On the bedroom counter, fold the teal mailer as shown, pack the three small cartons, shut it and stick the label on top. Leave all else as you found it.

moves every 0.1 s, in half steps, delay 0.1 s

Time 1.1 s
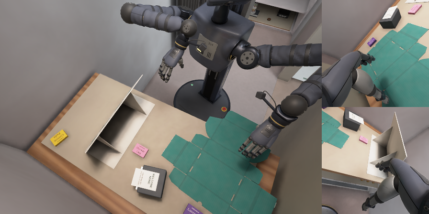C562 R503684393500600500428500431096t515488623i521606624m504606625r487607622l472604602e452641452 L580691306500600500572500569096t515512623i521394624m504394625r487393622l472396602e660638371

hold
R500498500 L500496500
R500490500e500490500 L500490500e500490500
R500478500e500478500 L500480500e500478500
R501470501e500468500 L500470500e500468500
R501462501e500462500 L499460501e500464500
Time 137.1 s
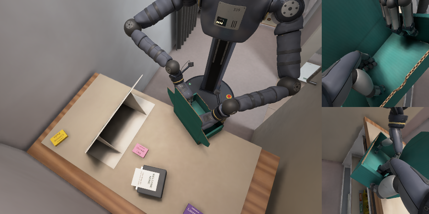C562 R521727376505599491552489415005t515537623i521557624m504558624r487557620l472560609e449665455 L537733342500600499598501521057t516488624i521415625m504417625r488415622l473413609e636691372

Le480550547
Lt501501501m500498501e476550549
Lt500502500e471548552
Lm500497500e467544554
Lt500503500e464538554
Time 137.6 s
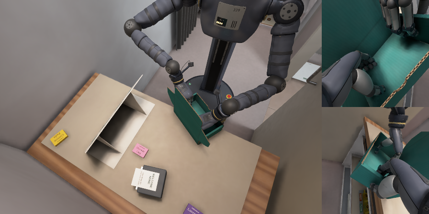C562 R521727376505599491552489415005t515537623i521557624m504558625r487557620l472560609e449665455 L537733342500600500598501521057t516489625i521415625m504417625r488415622l473413609e627702384

Lm500496500e475526542
Lt500503500
L504518498t501504500
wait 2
Lt501505501
Re508528512
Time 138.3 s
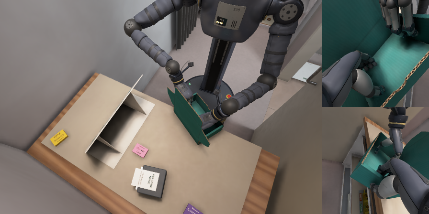C562 R521727376506599491552489415005t515537623i521557624m504558625r487557620l472560609e450665455 L537733342500600500598500521059t515489624i521415625m504415625r488415622l473413609e623705388

Re514548524 Lm500498501
Re518552525 L506518500t500506500
Re521552525
Re524552525
Re526552522
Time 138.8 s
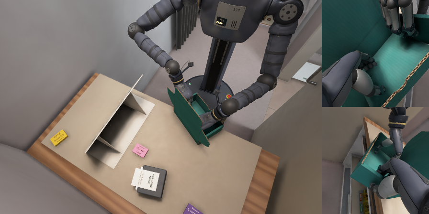C562 R521727376506599491552489415005t515537623i521557624m504558625r487557620l472560609e454678461 L537733342500600500598500521059t515489625i521415625m504415625r488415622l473413609e623705388

Re529552522 Lt500507499
Re535554521
Re530542517
R499510499 Lm500499501
hold
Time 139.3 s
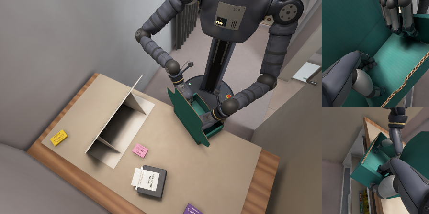C562 R521727376506599491552489415005t515537623i521557624m504558625r487557620l472560609e461688466 L537733342499600499598501521063t515492624i521415625m504414625r488415622l473413609e624705389

Lm501500501
Lt499503501
Lt499501501m500501501
Rt503525489i499486494m500495498r501496499l501499500
Rt505534482i499480491m500492497r501495498l501498500 Lt499500500
R497510497i499480490 L506498500
Rt505535481i500479490m501491496 L506470500t499499500
Ri500478490l500498500 L501438499t500498500m501502500
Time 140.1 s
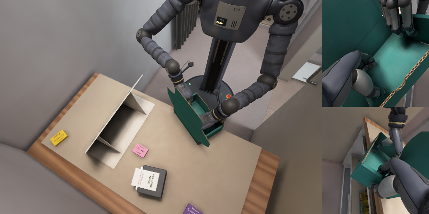C562 R520727375505599491552490416003t515538623i521557624m504557625r488557620l473558609e461688466 L538732342500600500598500521064t515494624i521415625m504415626r488415622l473413609e624705388

L499420499m500501499
Ri501477489r500497500 L500418500t500498500
L500424500
Rl500498500 L508448494t500499500
Rr501496499 L521476487500498500500
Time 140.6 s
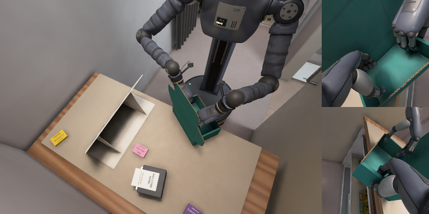C562 R520728375505599491552490415003t516539623i519557625m504556624r488555620l473557609e461688466 L538712342500600500598501521061t515492624i521415625m504416625r488415622l473413609e622700381

R500504494500496500500 L543490474500494500500
R498504485500488500500 L564494464500492500500
R495504470503480500500t503534481l500498500 L580496455500492500500e548498498
R493504458503472500500 L589496449503492500500
R490504449500468500500i501476488m500494498l500499500 L590494447503490500500
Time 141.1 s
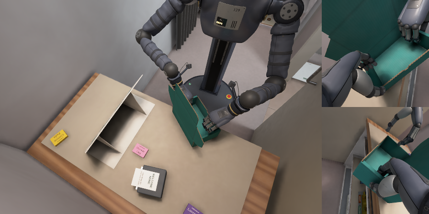C562 R520727371506599492561490422002t517539623i519557625m504555624r489553620l473554609e460686459 L554709333499600500596501527061t515491624i521415625m504416625r488415622l473413609e633699380

R490506444500466500500r500499500l500501500 L591492446500490500500
R489508441501466501500 L590494447500490500500
R491510439501466501500 L590494447501490499500
R492510438500468500500 L587494447501492499500
R492510435500468500500 L583494449501492499500
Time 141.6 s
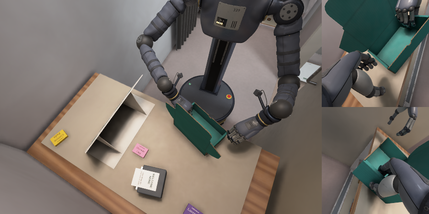C562 R517727355508599494583490445002t517539623i519558625m504556625r488553620l473555609e466682441 L579706318499600501593500536061t515491624i521415625m504416625r488415622l473413609e647694378

R493510434501470501500 L569496458500492500500e527486498
R495510432501472501500t501533481i500475487r500497499 L551496468499494499500e517492499
R497510442499476501500 L532498480
R497508462499482501500 L514500491
R498508473500488500500
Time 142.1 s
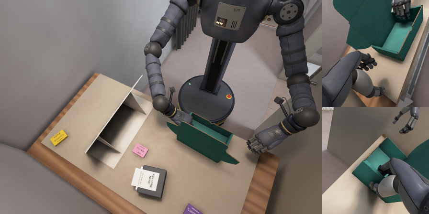C562 R516727339510599497594490467003t517539623i521558625m504556625r488554621l473555609e479676422 L594705310500600500591500541061t515491624i521415625m504416625r488415622l473413609e652691378

R496510477500490500500t500533481i498476488
R498510479500492503500 L499500499
R499508477501492501500
R499508477501490501500
R499510480500490500500
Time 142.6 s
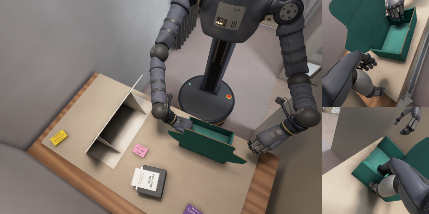C562 R516727333510599498596490475003t517539623i522557625m504556625r488554621l473555609e488670412 L594705310500600500591500541061t515491624i521415625m504416625r488415622l473413609e652691378

R498508487
hold
hold
hold
Rt499533482m500493496r501495498
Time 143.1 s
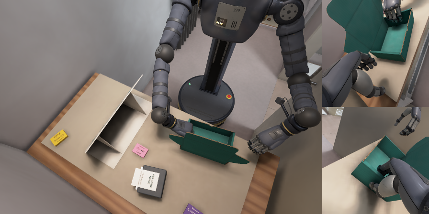C562 R516727330510599498597489478003t517539623i522557625m504556624r488554621l473555609e492668409 L594705310500600500591500541061t515491624i521415625m504416625r488415622l473413609e652691378

hold
L499502499
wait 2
L500502497
Lt507496501i500496500m500498500
Lt533479498i501481497m500488501r499494500l500499500
Lt552455485i504460487m500469500r499483499l497492497
Lt548435466i505451477m500449489r497463492l492479490
Lt515428454i504465479m500446477r496449478l490472483
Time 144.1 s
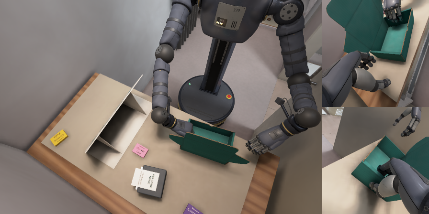C562 R516727330510599498597489478003t517539623i522557625m504556624r488554621l473555609e492668409 L594705309500600500591500541058t558463619i523386619m504394627r487404622l471408607e652691378

Lt491445462m501463478r497464482l491475482
Lt483469478i501495495m501485488r498483488
Lt491491494i501495494m500495494r499492492
Rt499531484i498477489m501494498r500495498 Lt493497500l499497496
Rt498516494i499489496m500497499r500498499 L501502493500496500500m500498498
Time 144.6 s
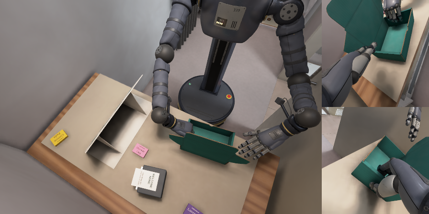C562 R516727330510599498597489478003t517539623i522557625m504556624r488554621l473555609e492668409 L594705309500600500591500541029t559397574i526358599m504348603r483358600l461379588e652691378

Rt501500500i501500500m499500500r500501500 L502504483500492500500
R497506500t501498500i502502500m500501500r500502500l500502500 L507508469501488501500
R499504501t500498500i501503500m500503500r500503500l500503500 L511512453501484501500
R499490501t500497500i500503500m500504500r500504500l500505500 L514512444500480500500
R499472501t499490500i500509500m500509500r500510500l499512500 L514512444499478499500
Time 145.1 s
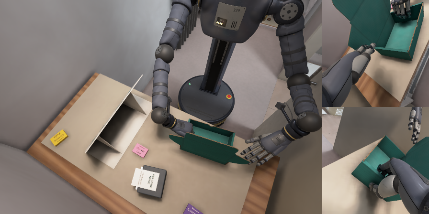C562 R516727330510599498597490478008t517536623i522561625m503559625r488557621l473557609e491668410 L596707301499600501586500550030t556396575i527357597m505347602r483355598l460377585e650690375

R500452500t499481501i499517500m500516500r500519500l499519500 L513508454499482499500
R500442500t499476501i499523500m501518500r500523501l498522501 L512506467500488500500
R500440500t499482501i499515500m501518500l500519500 L508504480500492500500
R500446500r499510500l501511499 L503502491
R501464501501502501500l502505499
